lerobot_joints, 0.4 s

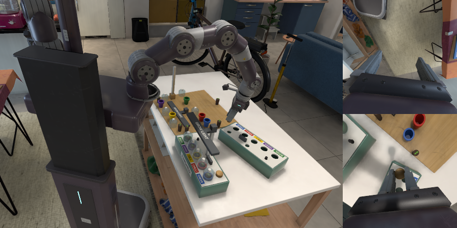R joints 62 57 13 75 10 48 25, 289 -561 136, 3 24 -97, 100 -9 0, 27. L joints 45 27 4 107 0 41 -45, 337 462 295, 0 0 -100, 0 100 0, 94. Torso joints 834. Base. Camera -691 -436 803, 80 14 -58, 22 -97 6
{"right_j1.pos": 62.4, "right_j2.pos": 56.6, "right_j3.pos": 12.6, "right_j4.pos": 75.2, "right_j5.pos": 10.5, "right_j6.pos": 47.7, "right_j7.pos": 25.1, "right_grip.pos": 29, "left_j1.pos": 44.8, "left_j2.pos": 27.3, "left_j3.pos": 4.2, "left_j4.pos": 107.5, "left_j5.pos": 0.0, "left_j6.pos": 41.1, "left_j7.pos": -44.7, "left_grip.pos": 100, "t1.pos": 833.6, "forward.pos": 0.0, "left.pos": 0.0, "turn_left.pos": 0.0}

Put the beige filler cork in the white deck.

{"right_j1.pos": 65.1, "right_j2.pos": 60.2, "right_j3.pos": 12.8, "right_j4.pos": 72.5, "right_j5.pos": 6.3, "right_j6.pos": 47.9, "right_j7.pos": 16.8, "right_grip.pos": 1, "left_j1.pos": 44.8, "left_j2.pos": 27.4, "left_j3.pos": 4.2, "left_j4.pos": 107.4, "left_j5.pos": 0.0, "left_j6.pos": 41.1, "left_j7.pos": -44.7, "left_grip.pos": 100, "t1.pos": 833.7, "forward.pos": -0.1, "left.pos": 0.0, "turn_left.pos": 0.0}
